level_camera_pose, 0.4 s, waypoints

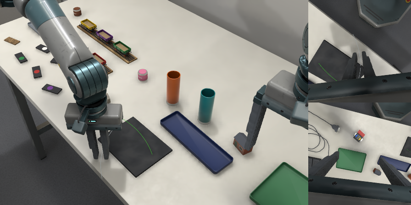R 227 492 356, 0 100 0, -72 0 69, 128. L -146 721 556, -1 100 0, -100 -1 3, 16. Camera 737, 0 69 72, 100 1 0
R557623339500600500428500569128 L464680389499600500400499503016

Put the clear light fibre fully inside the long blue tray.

L463681389499600500400499502000
